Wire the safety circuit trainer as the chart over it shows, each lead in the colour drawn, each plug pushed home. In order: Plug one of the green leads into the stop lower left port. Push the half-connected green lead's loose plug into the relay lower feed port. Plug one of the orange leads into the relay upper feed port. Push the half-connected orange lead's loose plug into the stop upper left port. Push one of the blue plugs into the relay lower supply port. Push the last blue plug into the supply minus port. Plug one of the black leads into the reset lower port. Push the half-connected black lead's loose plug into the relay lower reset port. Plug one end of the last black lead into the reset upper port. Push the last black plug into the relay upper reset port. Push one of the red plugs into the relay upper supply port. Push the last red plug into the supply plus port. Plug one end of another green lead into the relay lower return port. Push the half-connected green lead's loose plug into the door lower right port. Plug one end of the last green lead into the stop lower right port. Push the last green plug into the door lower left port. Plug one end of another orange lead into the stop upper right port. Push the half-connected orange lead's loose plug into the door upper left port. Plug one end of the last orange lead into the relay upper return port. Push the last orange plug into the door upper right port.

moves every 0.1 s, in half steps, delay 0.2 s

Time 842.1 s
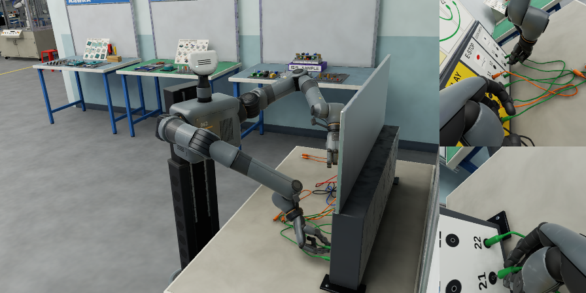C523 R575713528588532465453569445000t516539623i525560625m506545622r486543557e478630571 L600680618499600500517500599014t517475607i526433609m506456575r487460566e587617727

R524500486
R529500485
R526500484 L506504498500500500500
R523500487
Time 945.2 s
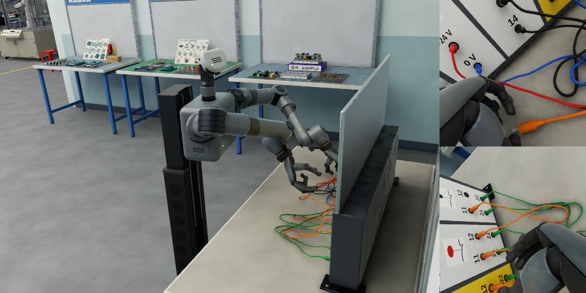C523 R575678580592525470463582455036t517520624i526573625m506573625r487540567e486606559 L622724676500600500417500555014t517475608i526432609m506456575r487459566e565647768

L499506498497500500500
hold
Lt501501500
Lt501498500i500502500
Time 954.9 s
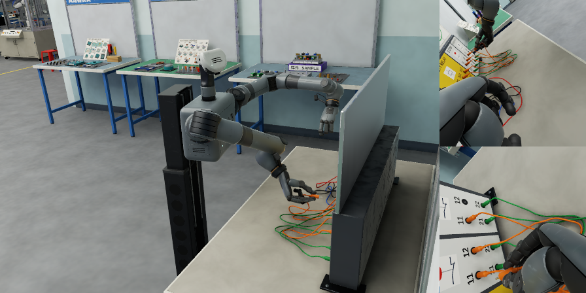C523 R569687567594520472468580449000t517539623i525560626m506548623r486543557e480608557 L614680702500600500541500591014t517475608i526433609m506457575r487460566e558630776

R461492390492508506500
R465498392492508506500
R477512403494506505500
R490528413497506505500
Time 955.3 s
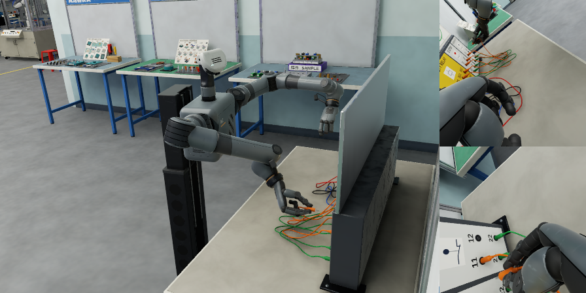C523 R561686547592523467462576447000t517539623i525560626m506548623r486543557e459612555 L614680702500600500541500591014t517475608i526433609m506457575r487460566e558630776

R502542422497506505500
R508546433494506505500
R507538448495504504500e537510491
R504526463e523510494
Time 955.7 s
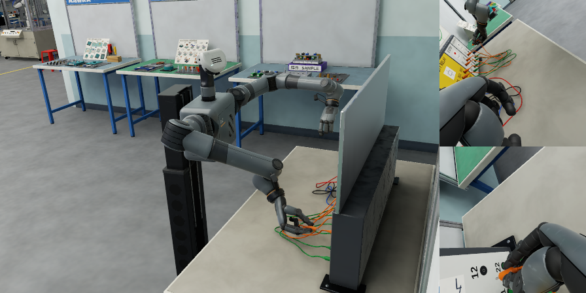C523 R558692525589525462456572446000t517539623i525560626m506548623r486543557e457614555 L614680702500600500541500591014t517475608i526433609m506457575r487460566e558630776

R499514483
hold
hold
hold
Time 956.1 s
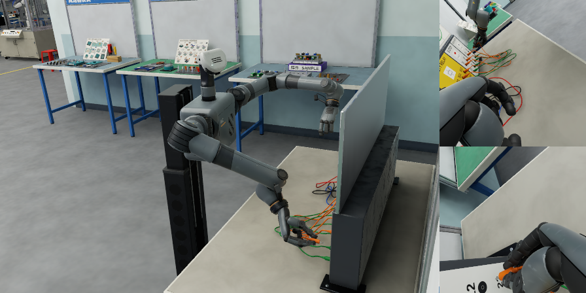C523 R559697518588525460455571445000t517539623i525560626m506548623r486543557e462615554 L614680702500600500541500591014t517475608i526433609m506457575r487460566e558630776

hold
R515500496498502497500
R528500493497504492500
R535500493495504491500
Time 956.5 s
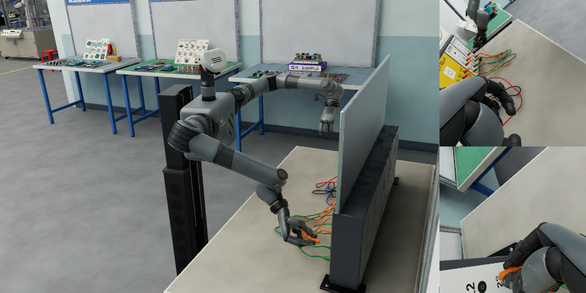C523 R559697518588525460455571445000t517539623i525560626m506548623r486543557e462615554 L614680702500600500541500591014t517475608i526433609m506457575r487460566e558630776

R533500489
R528500488498502497500
R521500488
R520500489
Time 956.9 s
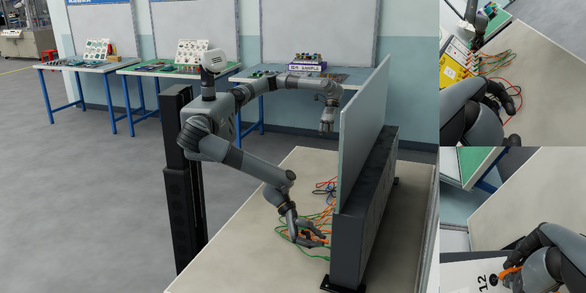C523 R566697516588520457457571444000t517539623i525560626m506548623r486543557e470616553 L614680702500600500541500591014t517475608i526433609m506457575r487460566e558630776

R526498487
R527500486
R529500485
R529500485500498500500 L506502498
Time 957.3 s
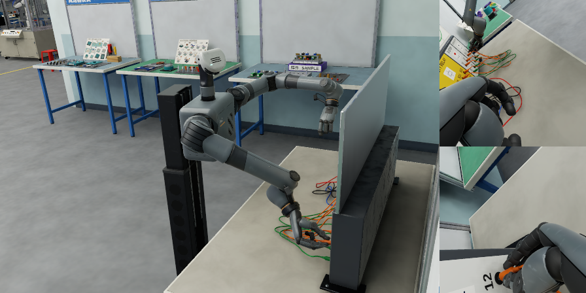C523 R569697515588519456457571445000t516540623i525560626m506548622r486543557e474617553 L614680702500600500542500591014t517475608i526433609m506457575r487460566e558630776

R527500486
hold
R521502491
Rt505529486i498476490 L505504496
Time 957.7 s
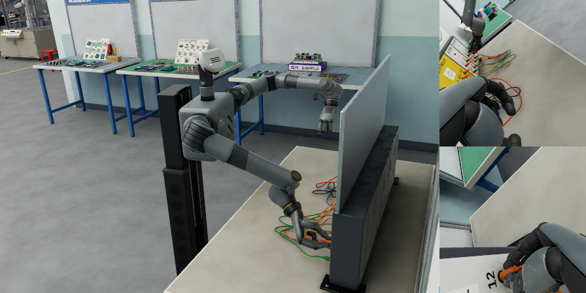C523 R570697514588520457457571445000t516540623i525560626m506547622r486543556e475617553 L613680703500600500542500591014t517475608i526433609m506457575r487460566e558630776

R518502491t504523490i498481493m500495496r500500501
R515502493t502503498i500499499m500509501r500499505
R509502495t501484501i501510499m500518502r500498508
R502502499t500479501i501512498m500523502r500500507
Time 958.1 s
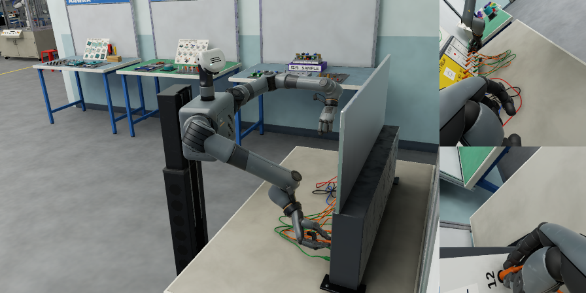C523 R570697514588520457457571445000t516540623i525560626m506548622r486543557e475617553 L613680703500600500541500591014t517475608i526433609m506457575r487460566e558630776

R487502503t500479501i501511498m500521502r500499507 L503502495
R473498511t500491500i501506499m500511501r500499506
R457494519t500498500i500502500m500504501 L496496498
R441492529r500500501
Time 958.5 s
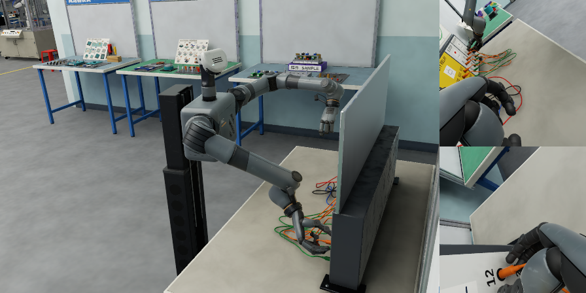C523 R570697515588520457457571444036t517520623i526573624m506572624r487541566e474617553 L615680702500600500541500591014t517475608i526433609m506457575r487460566e558630776

R439478539502502499500m500499500r500500498 L499500498500502500500
R447458550t500501500i500499500
R472448571507502499500 L501500502
R499448595513502497500 L501500504
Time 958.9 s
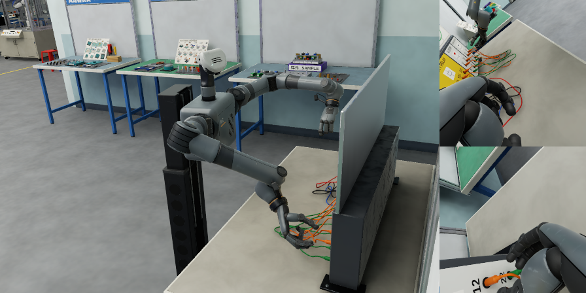C523 R558694522588520457457572445037t517520623i526574625m506573625r487540568e462616554 L614680702500600500542500591014t517475608i526433609m506457575r487460566e558630776

R519450608518504496500
R524454611520504497500
R523462597518504496500e534480501
R516470574513502497500
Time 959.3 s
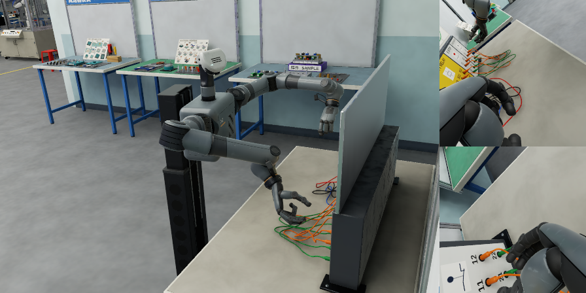C523 R557684539587522457457577452036t517520623i526573625m506573625r487540567e454615555 L614680702500600500542500591014t517475608i526433609m506457575r487460566e558630776

R509480544
R504494518503500500500
hold
hold
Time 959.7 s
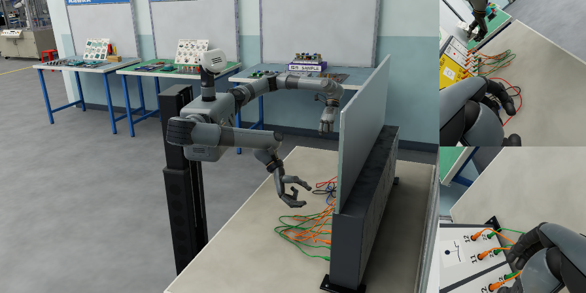C523 R560678555587525458458581460036t517520623i526573625m506573625r487540567e460612555 L614680702500600500542500591014t517475608i526433609m506457575r487460566e558630776

R513504520
R526508543497500500500
R545516569494498502500
R560522588494496505500
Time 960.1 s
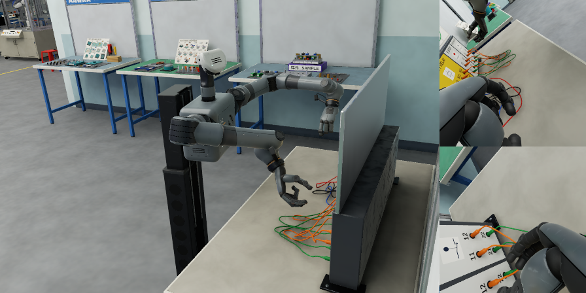C523 R562678558587525457458582461036t517521623i526573625m506573625r487540567e463611555 L614680702500600500542500591014t517475608i526433609m506457575r487460566e558630776

R564524597494498505500e649488533
R564522597494498502500e641494546
R562522597494496502500e628504554
R560522598495496504500e615516562
